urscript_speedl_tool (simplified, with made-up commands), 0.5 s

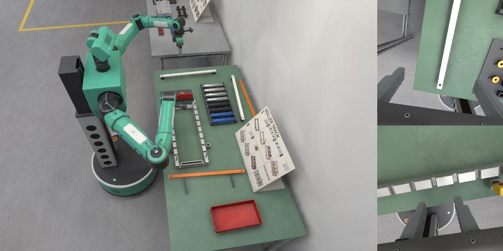R -79 1208 947, 0 100 -1, 14 -1 -99, 44. L -38 1104 1548, 0 100 0, 18 0 -98, 110. Base. Camera 1350, 2 80 61, 100 -3 0

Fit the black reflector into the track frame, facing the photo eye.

right: speedl(in_tool([0.033, -0.236, -0.001, 0.00, 0.01, 0.02]), a=5)
right: rq_move(153)
left: speedl(in_tool([0.000, -0.001, 0.000, 0.00, 0.00, 0.00]), a=5)
left: rq_move(0)
set_base([0.000, 0.000, 0.000])
